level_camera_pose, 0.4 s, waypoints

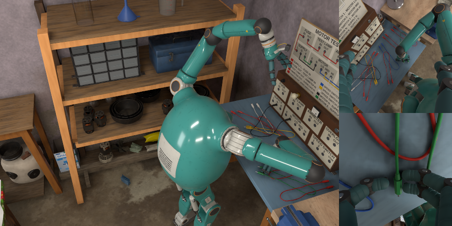R 541 1348 1056, -20 98 3, -44 -6 -90, 19, tips 0 -18 129, 12 17 130, -12 18 131. L 501 738 1113, 46 85 -24, -61 11 -78, 126, tips 0 75 145, 12 -74 147, -12 -74 147. Base. Camera 1350, 0 66 75, 100 0 0
R635837514480598503456494410019t500500500i500500500m500500500 L625685528546585476439511422126t500500500i500500500m500500500 B500500500

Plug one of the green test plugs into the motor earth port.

R635837514480598503456494410010t500505500i500495501m500495500 L625684528
